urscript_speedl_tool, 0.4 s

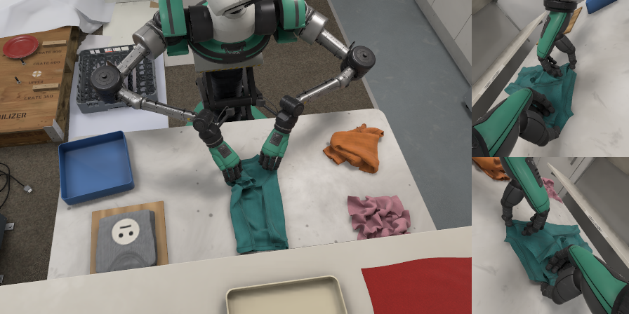R 0 1075 623, 0 100 -1, 71 -1 -71, 27, tips 15 26 124, 21 66 125, 4 68 125, -13 69 122, -28 70 110. L 131 1075 667, 0 100 0, 49 0 87, 27, tips 15 -26 125, 21 -67 125, 4 -68 125, -13 -69 122, -27 -70 110. Base. Camera 1093, 1 85 53, 100 -2 0

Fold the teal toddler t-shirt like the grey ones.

speedl(in_tool([0.001, 0.002, 0.000, 0.00, 0.00, 0.00]), a=5) # right
rq_move(228) # right
set_thumb([0.002, 0.037, -0.009]) # right
set_index([0.000, -0.028, -0.004]) # right
set_middle([0.000, -0.011, -0.002]) # right
set_ring([0.000, -0.015, -0.002]) # right
set_little([0.000, -0.013, 0.000]) # right
speedl(in_tool([0.000, 0.000, 0.000, 0.00, 0.00, 0.00]), a=5) # left
rq_move(185) # left
set_thumb([0.000, -0.004, 0.000]) # left
set_index([0.000, 0.003, 0.000]) # left
set_middle([-0.002, 0.006, -0.001]) # left
set_ring([0.000, 0.005, 0.000]) # left
set_little([0.000, 0.003, 0.000]) # left
set_base([0.000, 0.000, 0.000])
